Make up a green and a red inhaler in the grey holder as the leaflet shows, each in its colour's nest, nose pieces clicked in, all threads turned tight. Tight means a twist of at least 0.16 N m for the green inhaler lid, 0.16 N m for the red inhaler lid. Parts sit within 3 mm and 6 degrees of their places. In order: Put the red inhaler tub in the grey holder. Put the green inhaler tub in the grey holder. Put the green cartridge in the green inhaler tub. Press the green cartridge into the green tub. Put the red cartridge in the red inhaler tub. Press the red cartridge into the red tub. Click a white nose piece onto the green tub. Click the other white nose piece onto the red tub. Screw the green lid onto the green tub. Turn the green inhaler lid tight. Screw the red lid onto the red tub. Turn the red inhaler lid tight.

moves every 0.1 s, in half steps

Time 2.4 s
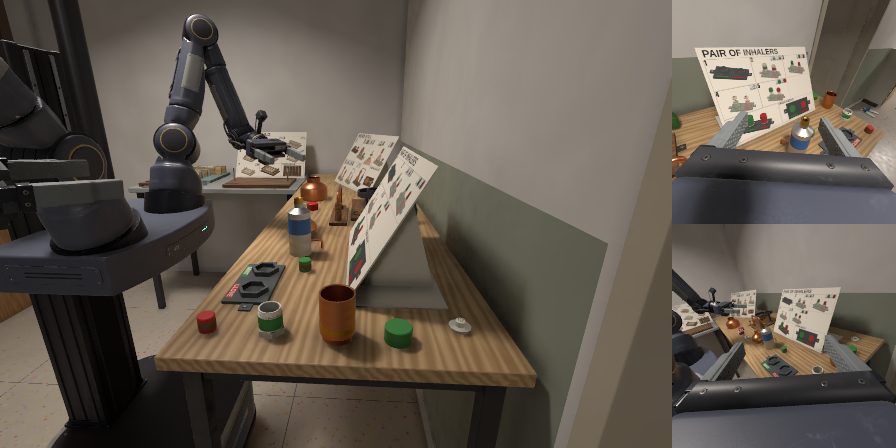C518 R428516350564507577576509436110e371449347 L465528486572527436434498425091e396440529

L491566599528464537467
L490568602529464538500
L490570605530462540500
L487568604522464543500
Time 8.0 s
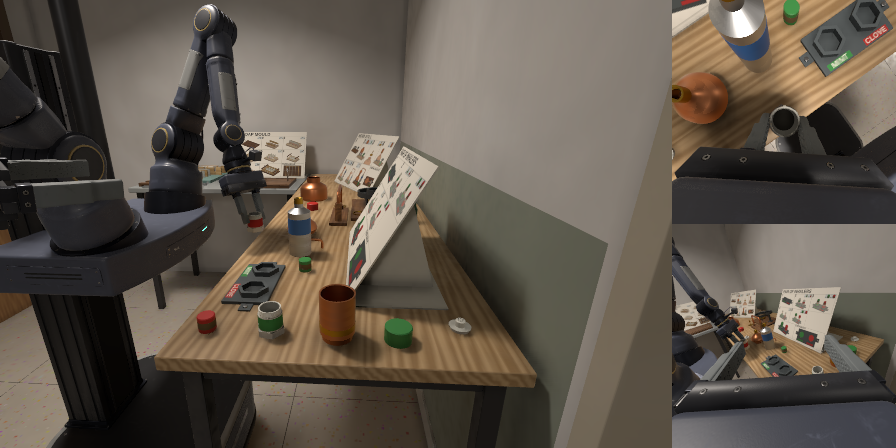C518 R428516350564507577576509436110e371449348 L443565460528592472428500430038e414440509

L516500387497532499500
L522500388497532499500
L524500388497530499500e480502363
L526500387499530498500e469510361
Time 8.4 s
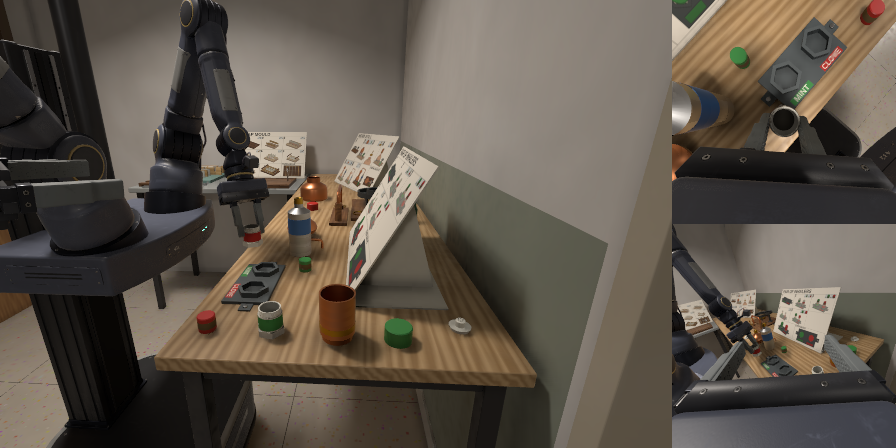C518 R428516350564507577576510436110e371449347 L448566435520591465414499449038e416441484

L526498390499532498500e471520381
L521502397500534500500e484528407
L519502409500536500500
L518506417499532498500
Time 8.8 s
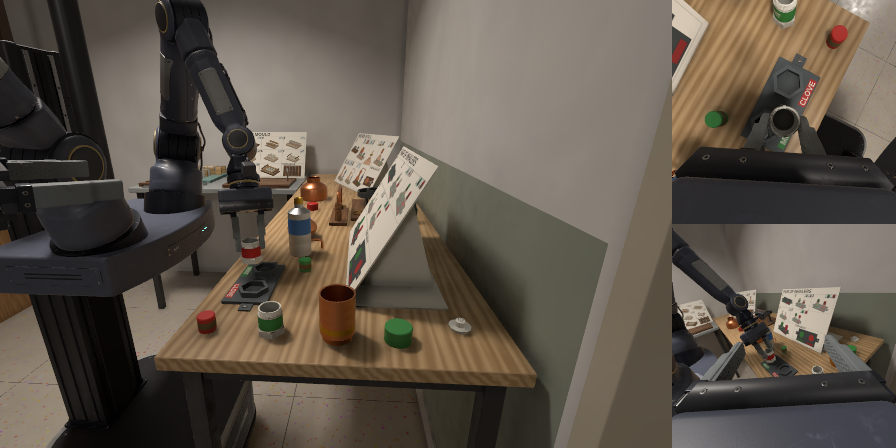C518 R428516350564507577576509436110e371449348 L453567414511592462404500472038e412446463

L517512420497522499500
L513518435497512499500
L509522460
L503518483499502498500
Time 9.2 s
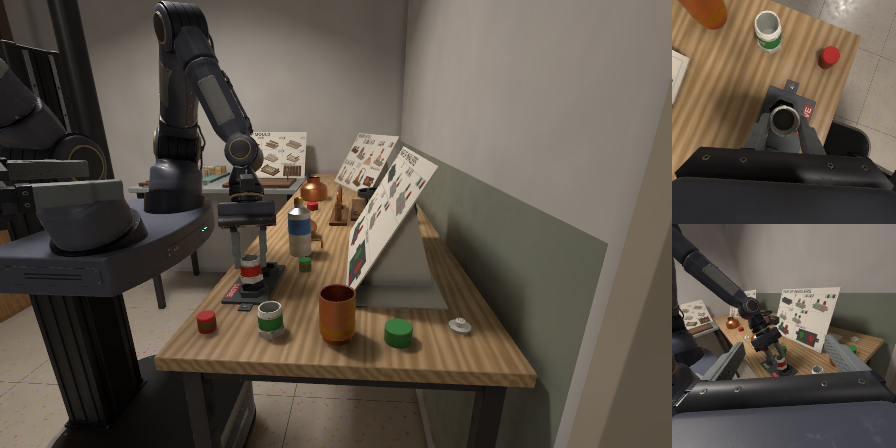C518 R428516350564507577576510436110e371449348 L455571402508591460402500480038e415453453

hold
L498500501500500500500
L499498503
hold
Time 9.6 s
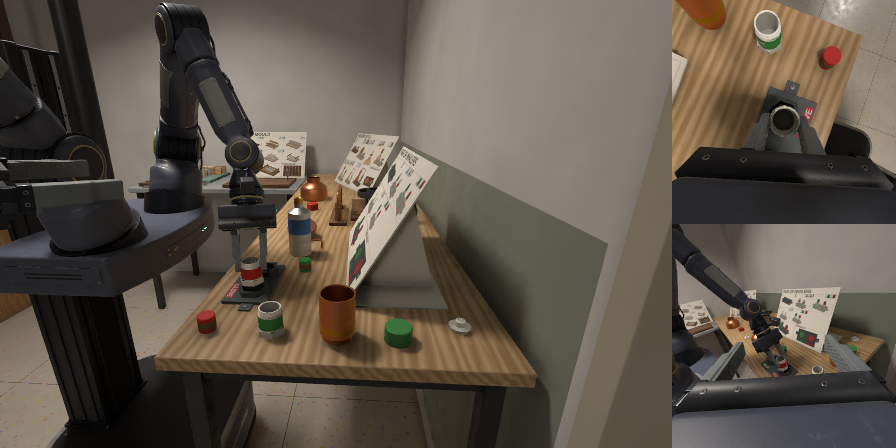C518 R428516350564507577576509436110e371449348 L455572401508591460402500480038e415454452

L500498500
L502500496
L503500493
L501504494
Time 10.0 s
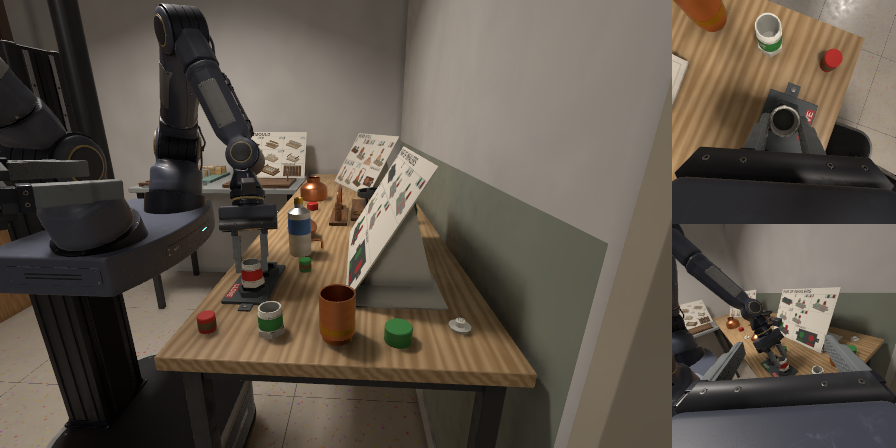C518 R428516350564507577576509436110e371449348 L456572400508591460402500480038e415454452

L501506497
L500510500
L498510501500498500500
L498510504
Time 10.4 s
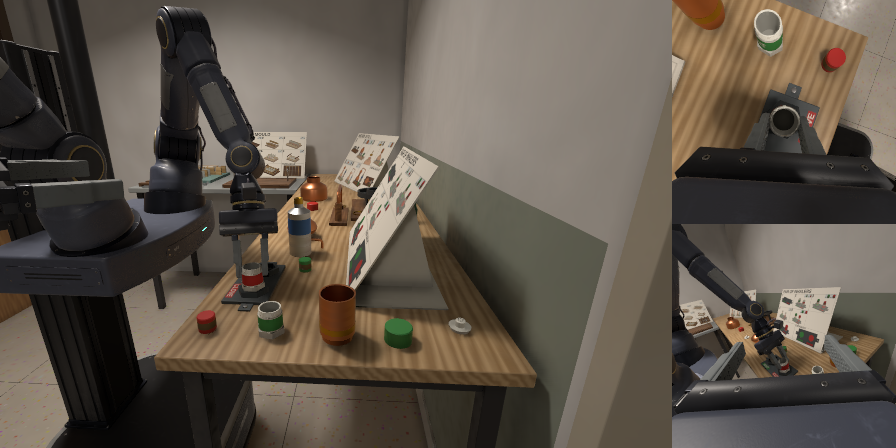C518 R428516350564507577576509436110e371449348 L456574400508591460402500479038e417456451

L498510504
L499512503
L499510503
hold
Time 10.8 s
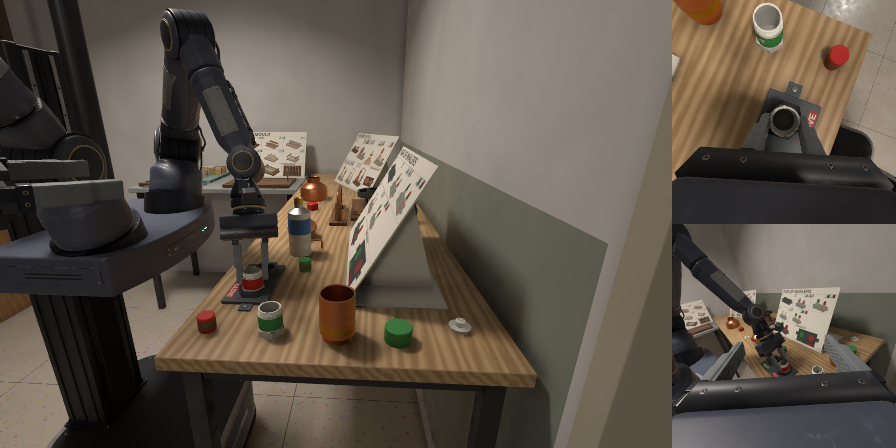C518 R428516350564507577576509436110e371449348 L456576400508591460402500479038e419457451

hold
R506508505495502503460 L499500503500500500515
R517522510490504510460 L499498503
R531542517480506521460 L499486503
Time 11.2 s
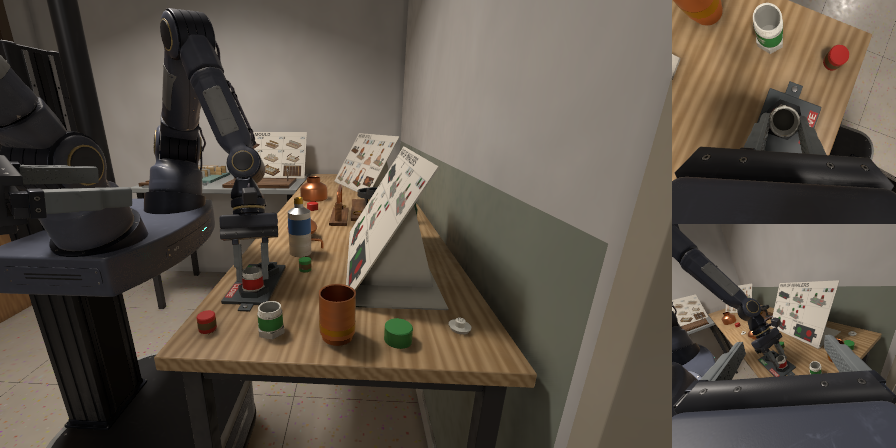C518 R431520351565514575574510434110e371448348 L456576400508591460402499479038e419457451

R544562525472508529500 L499470503
R555576530464510535461 L502440510502498499500
R561584531460512540500 L505416518500496500500
R561586528460514540500 L515410536499494498500
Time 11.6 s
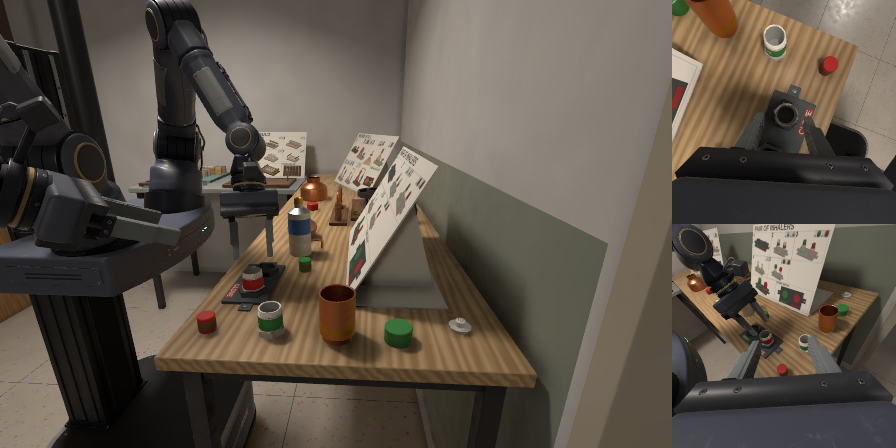C518 R443537357561549562566511426065e375445354 L457563403509591460403500477053e411451453

R561588528458514541500 L527414557500490500500
R558586528458514541500 L535428575500482500500
R557582526458514541500 L542442588500476500500
R550570523462512536500 L541458591500476500500
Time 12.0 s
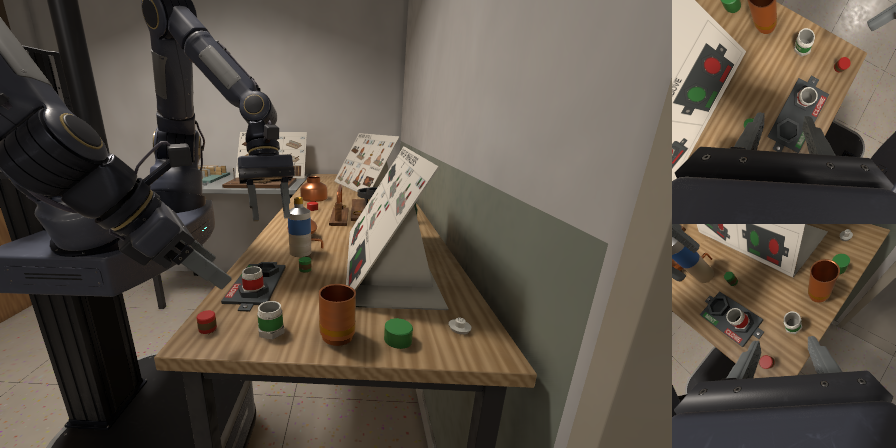C518 R456555363546580538557506418065e380446353 L466548419515591461407500464053e404443464

R544558518469510529500e563516485 L542470588502480499500
R535542515475508520500e564510497 L543474590503480501500
R524528510483506514500e556504510 L545470593500480500500
R513516508489504508500e536500514 L546470602500480500500
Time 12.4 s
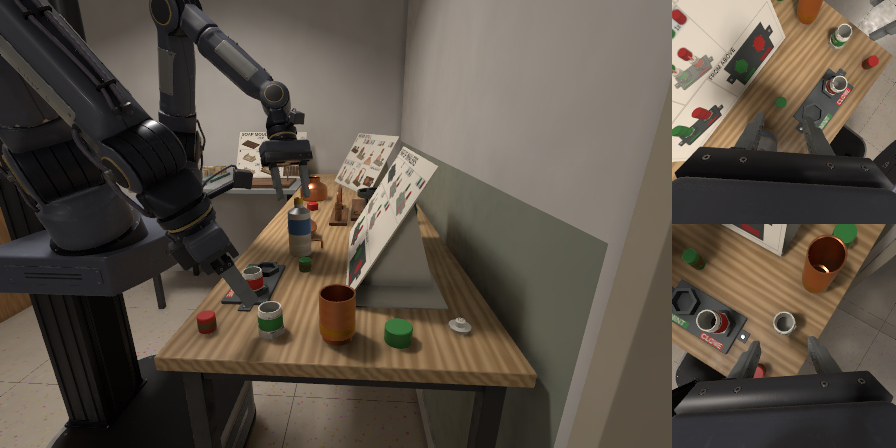C518 R463564365536591522552501415065e393448352 L475542438520591464413500451053e404439473

Re515500507 L548474603500480500500
R498500501498502501500 L549478605500478500500
R497498499 L549486602502480499500
L550492607502478499500
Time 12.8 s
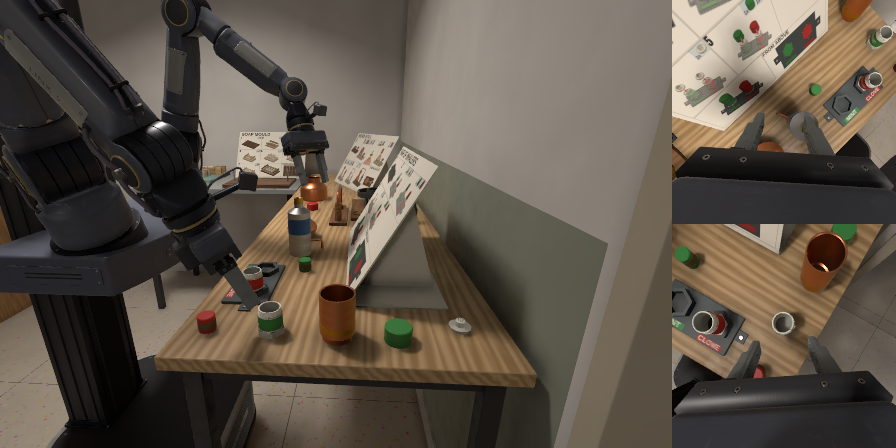C518 R463564365535591521551500414065e395448353 L485539458525591467420500439053e407438481

L548500603500480500500e533508519
L549506605500480500500
L550514607500478500500
L549516602500478500500
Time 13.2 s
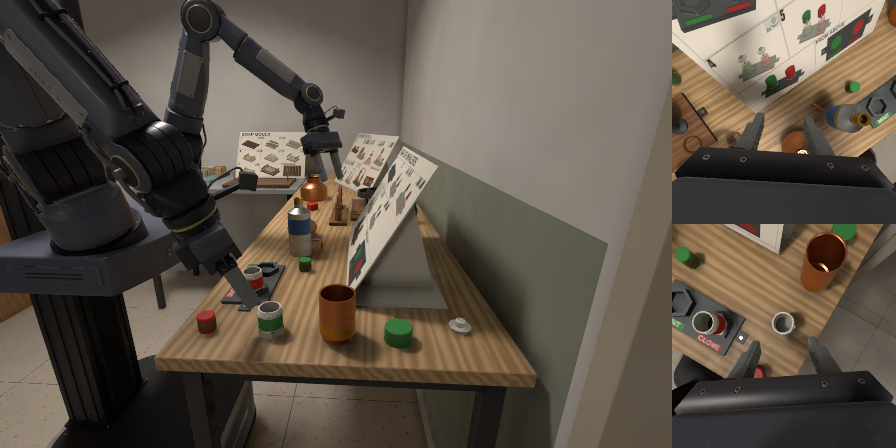C518 R463564365535591521551500414065e395448353 L497541483530591472432499426053e416441486

L548518603502480499500
L546518602502480499500
L548518603500480500500
L546518597499480498500
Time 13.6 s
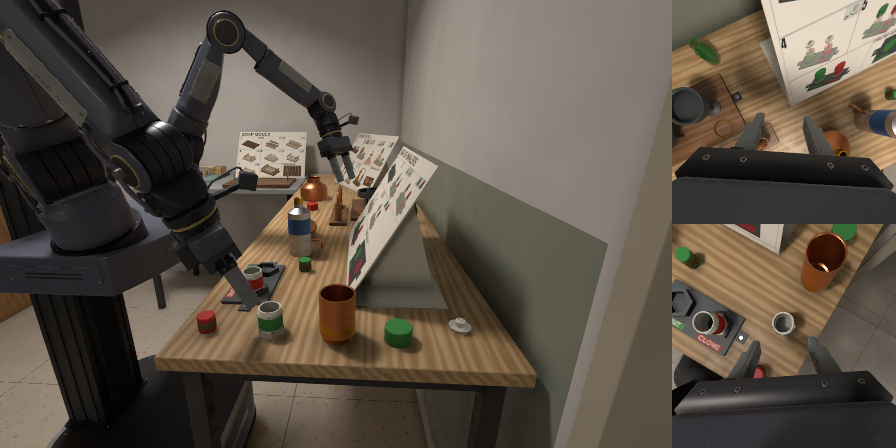C518 R463564365535591521551500414065e395448353 L506544502533592476442499418053e427446491

L543516594501480497500
L531512573502486499500
L521508548500490500500
L511504526
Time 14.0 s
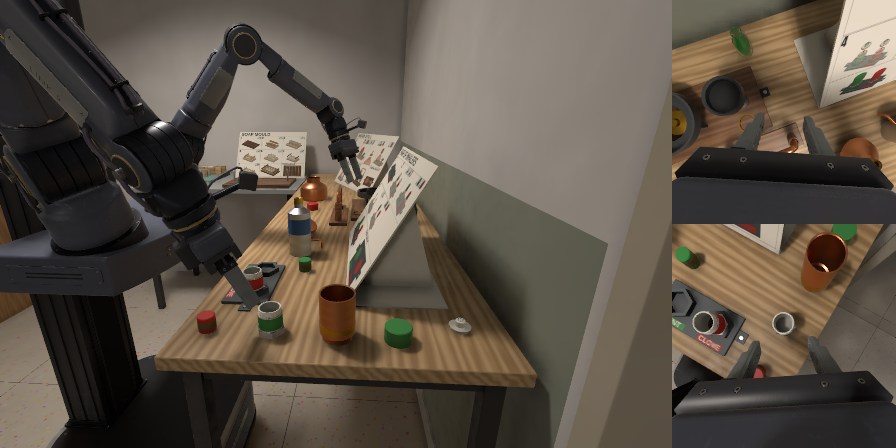C518 R463564366535591521551500414065e395448353 L514547518535591480452499412053e435452497

hold
hold
hold
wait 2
R497498502 L497498499
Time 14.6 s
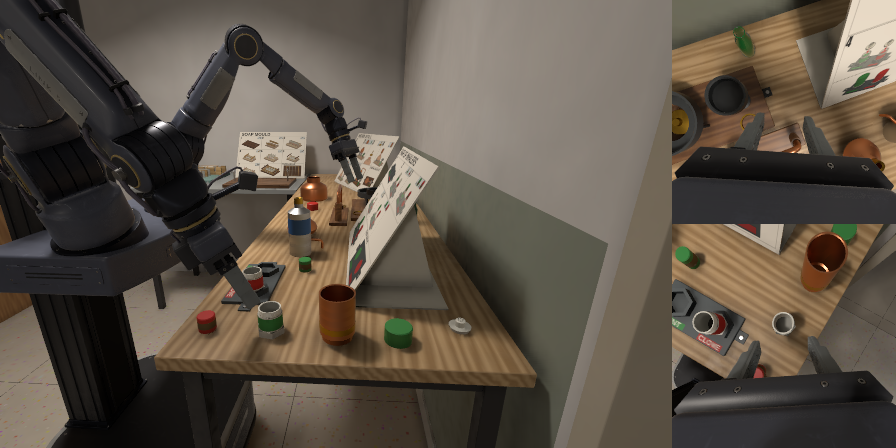C518 R463564366535591521551500414065e395448353 L514548519536591480452500412053e436452497

hold
hold
R498500501 L498498501
R505508504500498500500
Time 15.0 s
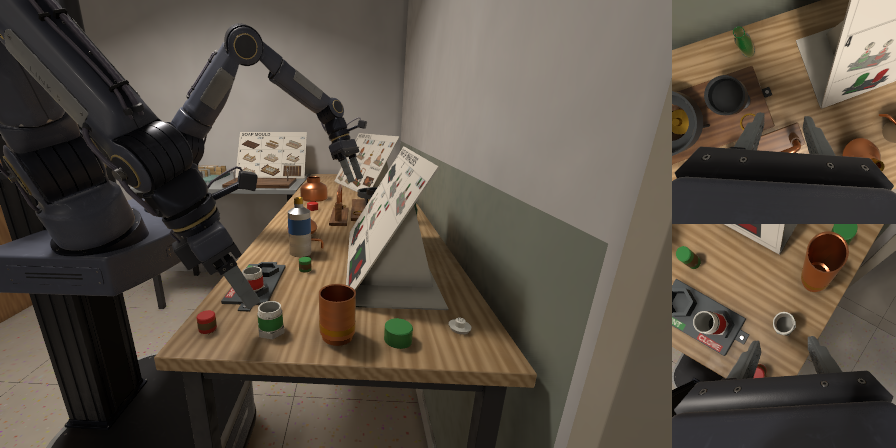C518 R463564366535591521551500414065e395448353 L514547519536591480452500412053e436452497

R514516510500496500500
R524528513500496500500 L498498501
R527538515500494500500
R522544514
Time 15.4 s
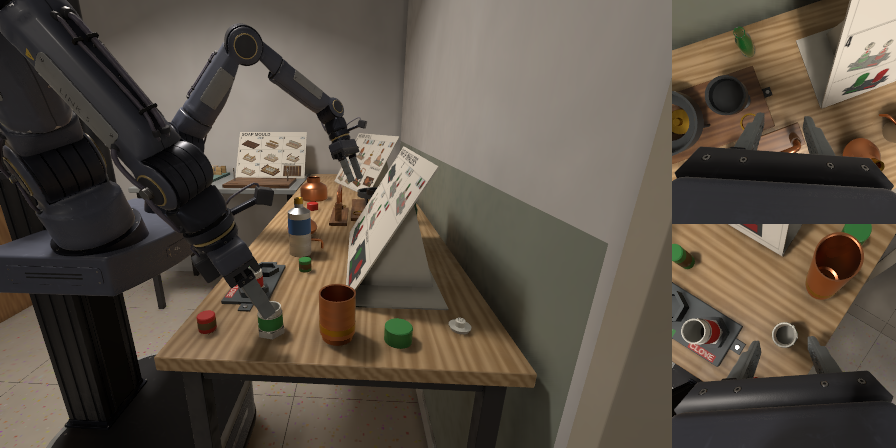C518 R468571369534591522555500416065e403452350 L514547519536591480452500412053e436452497

R514540510
R507530507500500500500
R503522505500500500460
R501514502500500500460
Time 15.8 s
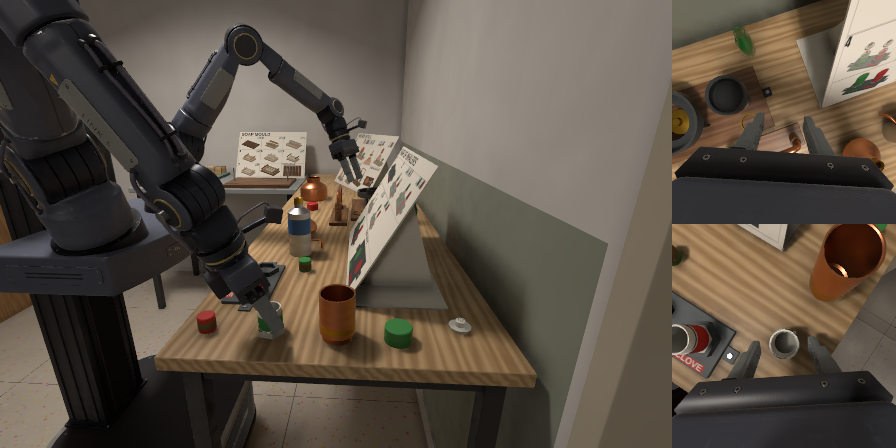C518 R470577370534591522555500416065e410457348 L514547519536591480452500412053e436452497

R500506500500500500460
hold
R498500501
R498500501500500500460
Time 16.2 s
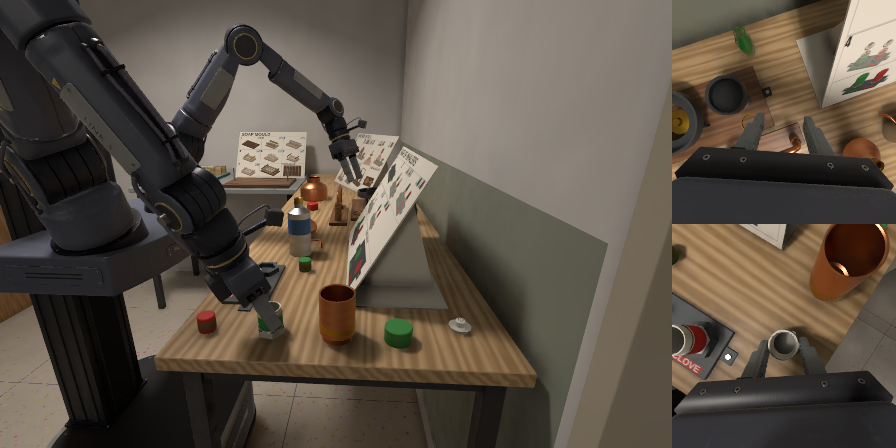C518 R470579370534591522555500416039e411458348 L514547519536591480452500412053e436452497

R498498501500500500460
R498498501
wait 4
R498488501
R498474504
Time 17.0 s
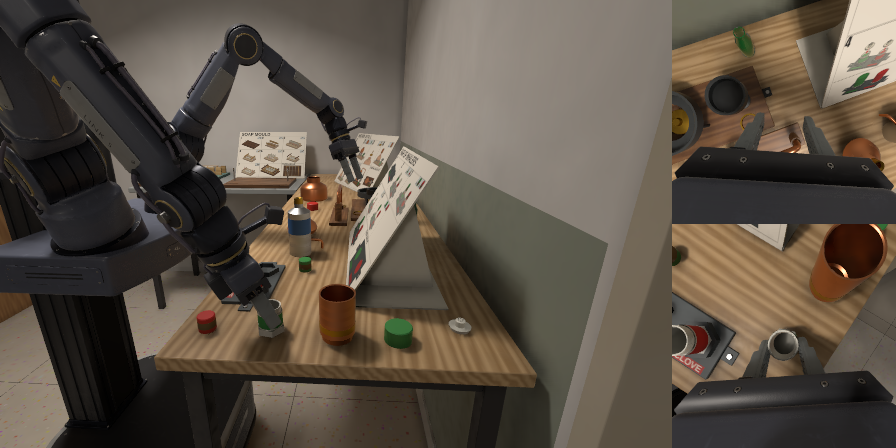C518 R470577370534591522555501416038e410457348 L514547519536591480452500412053e436452497

R503456518
R511446536500498500500
R519456562500496500500
R525476585500492500500
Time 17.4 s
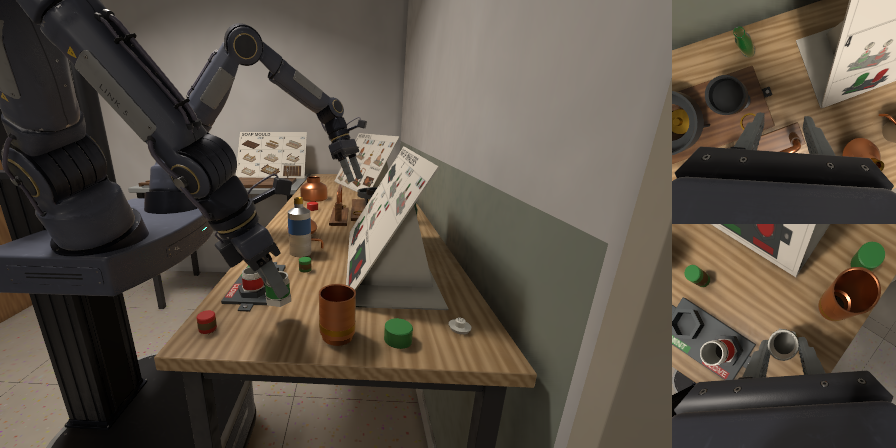C518 R473568380533591523556500417038e408451356 L514547519536591480452500412053e436452497

R520496598500492500500
R509504601499492498500
R487508597499492498500
R466510592502492499500
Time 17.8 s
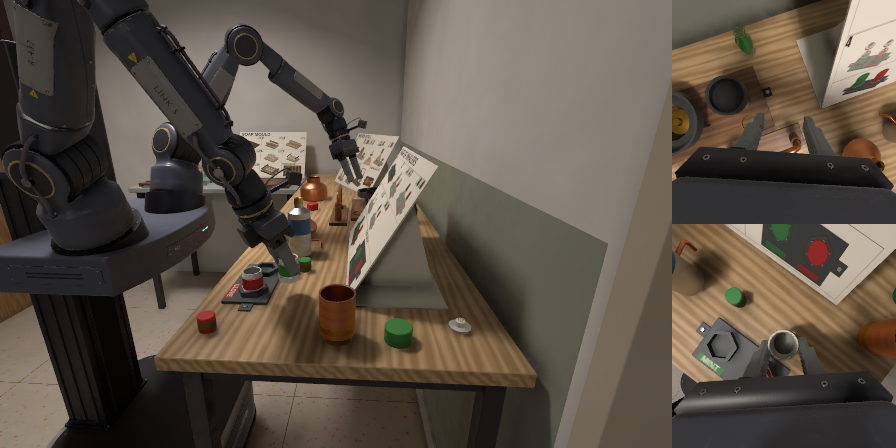C518 R474569401532592525561500421038e417449368 L514547519536591480452500412053e436452497

R449510584502494499500
R436508579500494500500
R435508567500494500500
R440508554500494500500
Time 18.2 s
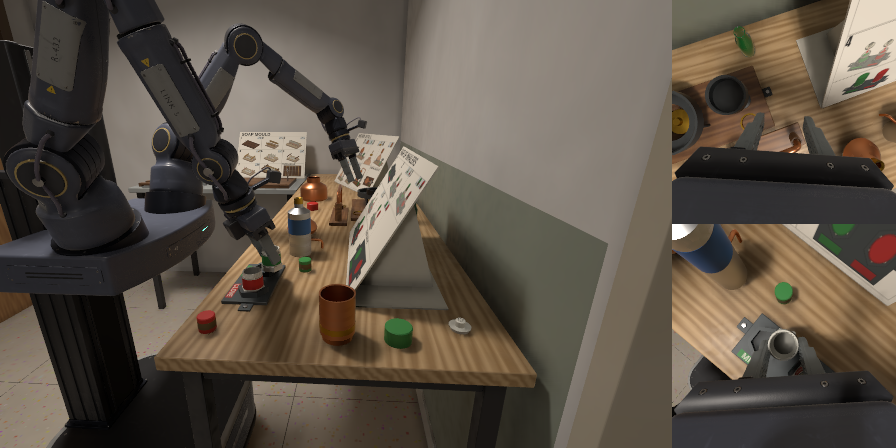C518 R461571417531591526565500424038e418446380 L514547519536591480452500412053e436452497

R455504536500496500500
R472500522500496500500
R487500509
hold
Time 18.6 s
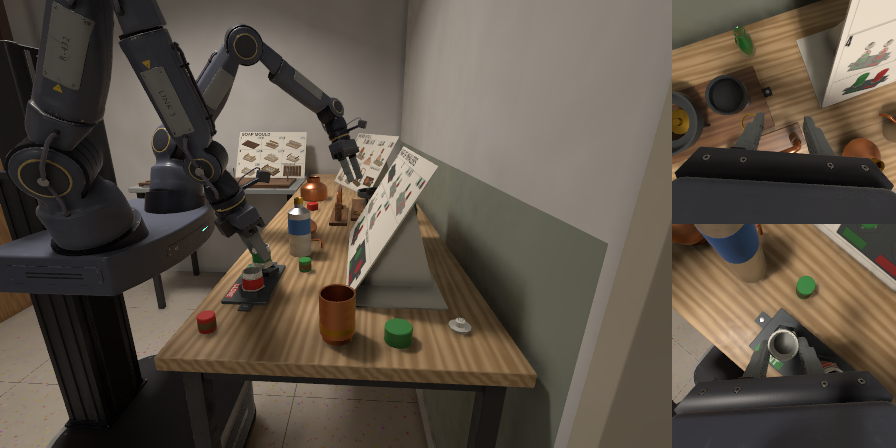C518 R456572421530591527566500425038e419445384 L514547519536591480452500412053e436452497

hold
hold
R498498501
R502500503
R505500507
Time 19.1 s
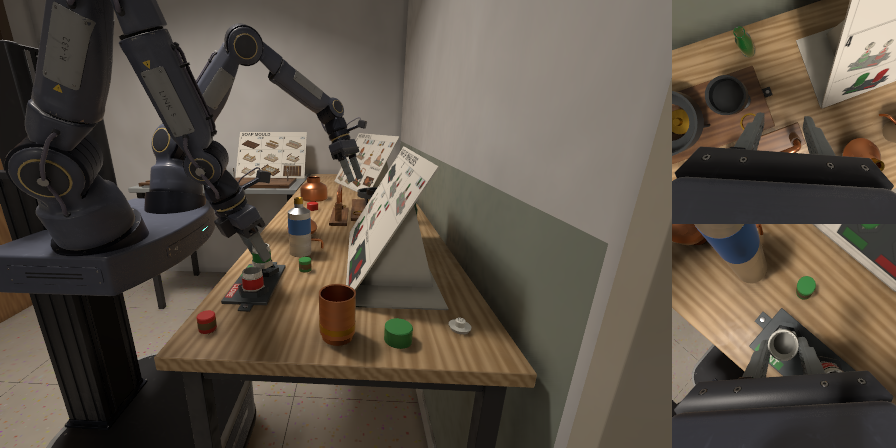C518 R456572421530591527566500425038e419446384 L514547519536591480452500412053e436452497

R506500508
R503504505
R501510502
R499510498502502499500
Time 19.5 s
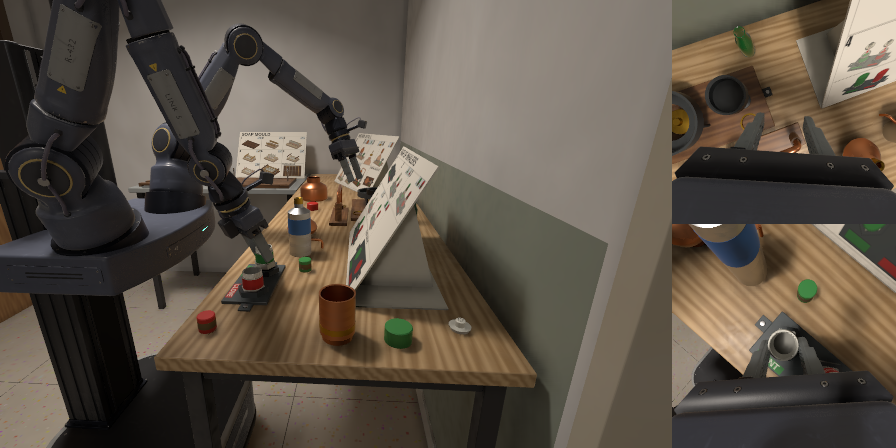C518 R457573422530591527567500425038e421447386 L514547519536591480452500412053e436452497

R499510498
R497510499
R498512501e516508513
R498516501e519510516
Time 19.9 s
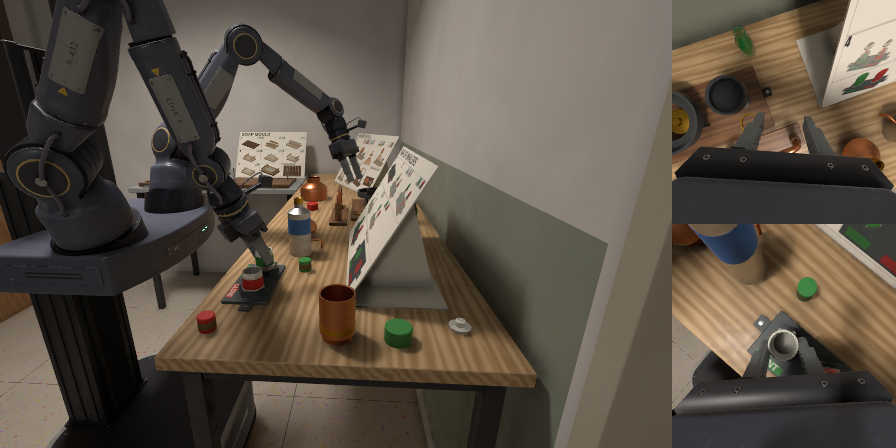C518 R457575422531591527566500425038e423448385 L514547519536591480452500412053e436452497

R498512501e514508510
Re507506503
R498502501
hold
R498498501
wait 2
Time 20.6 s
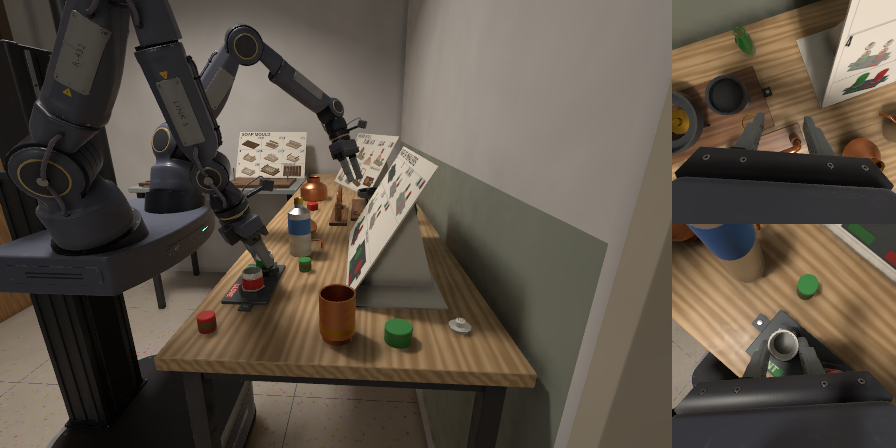C518 R457576422531591527566500425038e424449387 L514547519536591480452500412053e436452497

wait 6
R497498499500500500515
hold
hold
hold
hold
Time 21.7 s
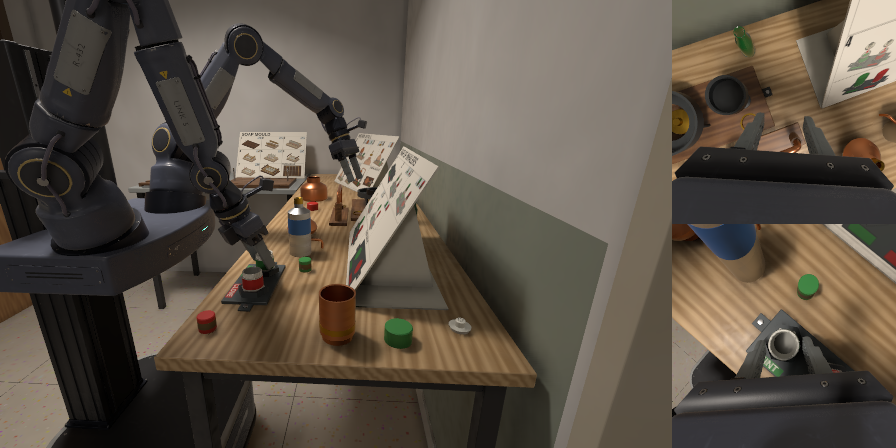C518 R457576422531591527566500425050e424448387 L514547519536591480452500412053e436452497

R500500500
R500496500
R498488501
R501470502
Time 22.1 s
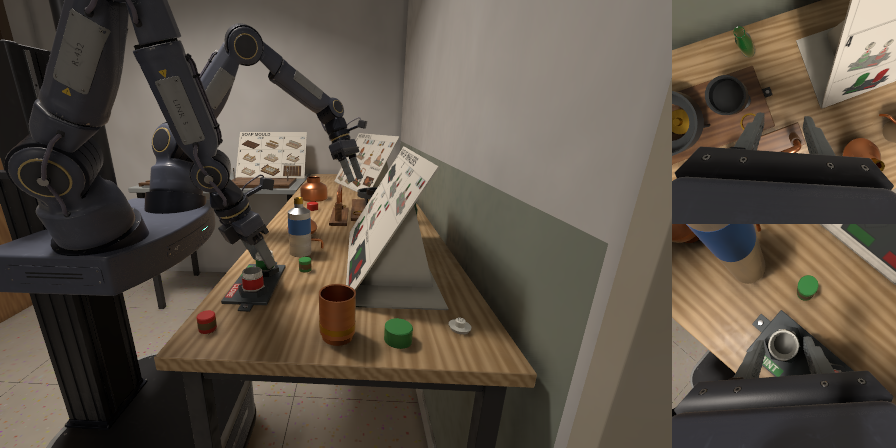C518 R457575422531591527566500425053e423448387 L514547519536591480452500412053e436452497

R509452503
R531452506500502500503
R558472511500504500500
R575492516500506500500
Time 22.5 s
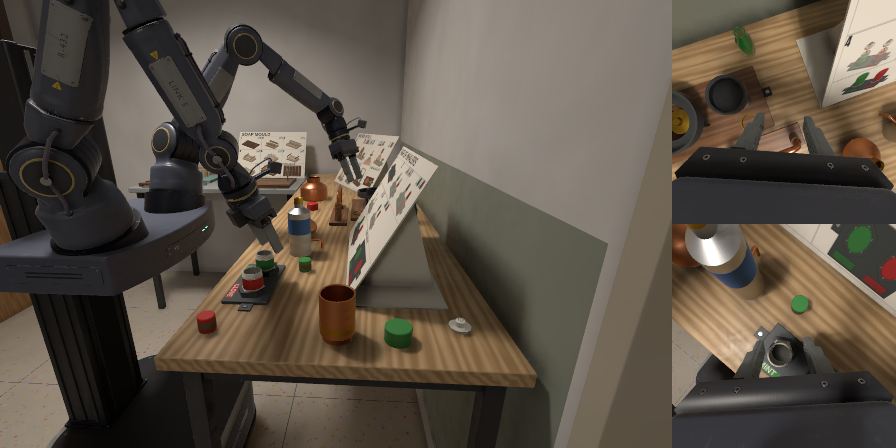C518 R464567423531591527565500424053e417444387 L514547519536591480452500412053e436452497

R572506516
R553510510500502500500
R533506506500502500500
R517502503
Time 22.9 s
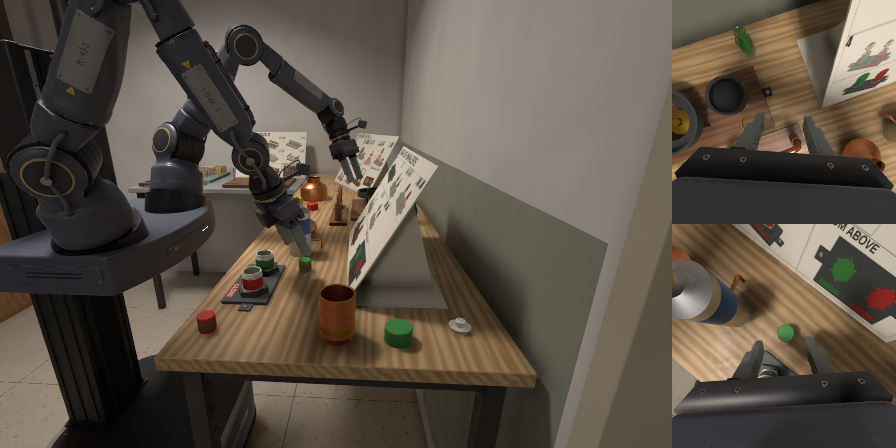C518 R476569426531592526563500423056e424448390 L514547519536591480452500412053e436452497

R506500501
hold
hold
R502508503
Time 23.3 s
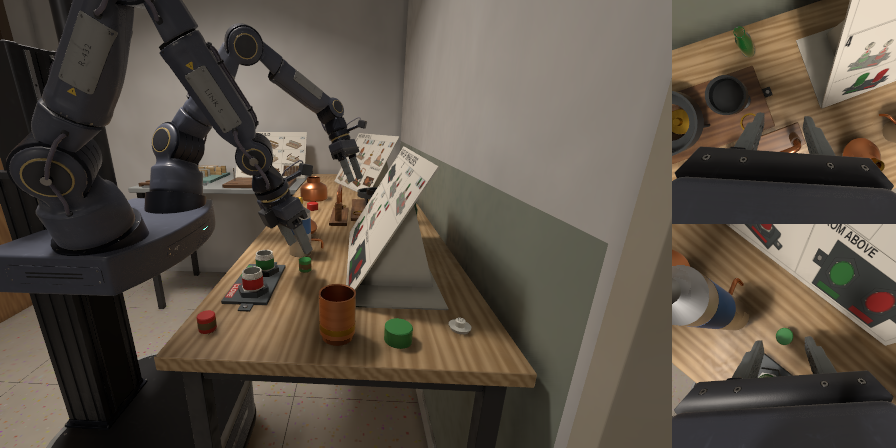C518 R477569426531592526563500422056e424448390 L514547519536591480452500412053e436452497

R507518507
R511530509499500498500
R511534509
R509530506
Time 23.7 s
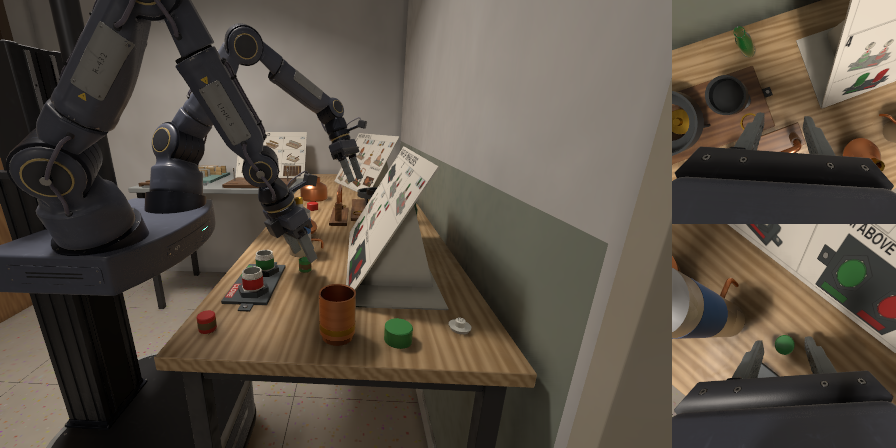C518 R480575428532592525563499423056e430452393 L514547519536591480452500412053e436452497

R504520502502502499460
R500512500502502499460
R498506501500500500460
hold
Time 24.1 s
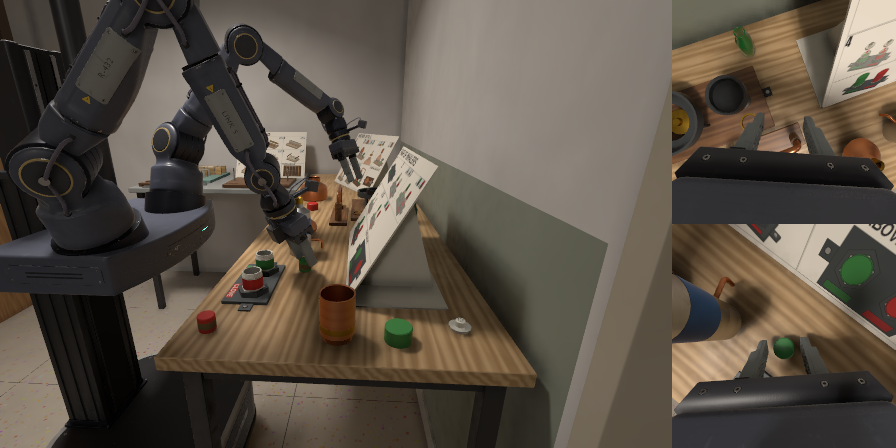C518 R481578429532591525563500422037e433455394 L514547519536591480452500412053e436452497

R499498498500500500460
R499498498500500500471
hold
hold
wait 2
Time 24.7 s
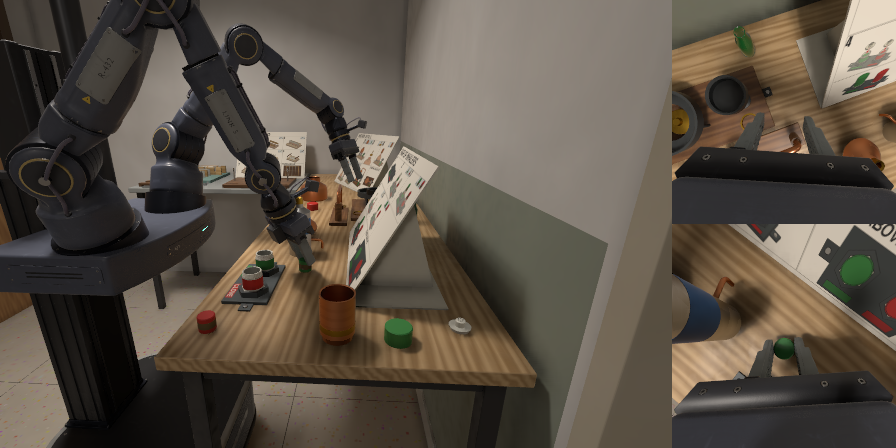C518 R481578429532591525563500422028e433455394 L514547519536591480452500412053e436452497

R493488497
R488476494
R481456487500496500500
R473440482500494500500
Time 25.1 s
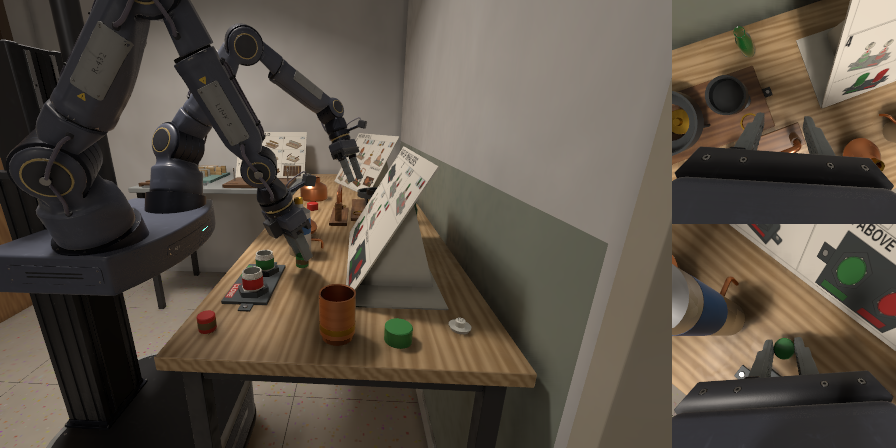C518 R479574427532591526564500423028e428451392 L514547519536591480452500412053e436452497

R448436478500490500500
R428448477500486500500
R419470481500482500500
R424490485500482500500
